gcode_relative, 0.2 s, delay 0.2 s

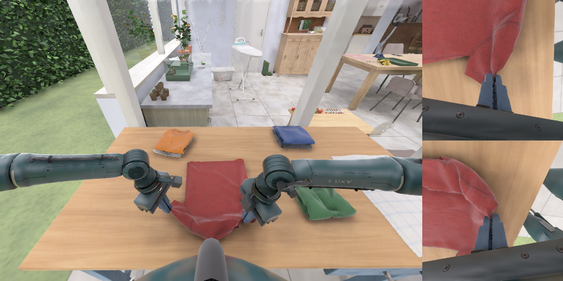R 334 -108 906, -4 20 -98, -93 -37 -4, 2. L 373 146 888, -4 -21 -98, -95 32 -3, 3. Base. Head 0 39. Camera 115 0 1385, 78 0 -63, 0 -100 0

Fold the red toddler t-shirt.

T1 G91 G1 X9.2 Y1.5 Z19.2 A1.3 B-0.9 C-2.6 S1.6
T2 G91 G1 X7.1 Y4.6 Z15.1 A-0.8 B-0.7 C2.3 S2.2
